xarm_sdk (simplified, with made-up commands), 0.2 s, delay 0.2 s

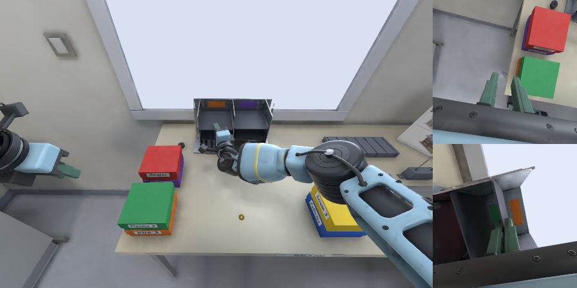R 728 1 136, 97 24 0, 0 0 100, 3. L 394 344 267, 38 0 -93, -2 -100 0, 24. Base. Head 0 44. Camera 155 0 592, 72 0 -70, 0 -100 0
right.set_servo_cartesian([728.4, 0.7, 136.4, 90.0, -0.2, 104.1])
right.set_gripper_position(20)
left.set_servo_cartesian([394.4, 343.6, 267.3, -179.7, -22.2, -1.0])
left.set_gripper_position(183)
base.move(0.0, 0.0, 0.0)
head.move(-0.1, 44.0)

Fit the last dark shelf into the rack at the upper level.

right.set_servo_cartesian([744.9, 0.3, 136.7, 89.8, -0.2, 104.0])
right.set_gripper_position(0)
left.set_servo_cartesian([394.2, 343.5, 267.8, -179.7, -22.2, -1.0])
head.move(-0.2, 44.0)
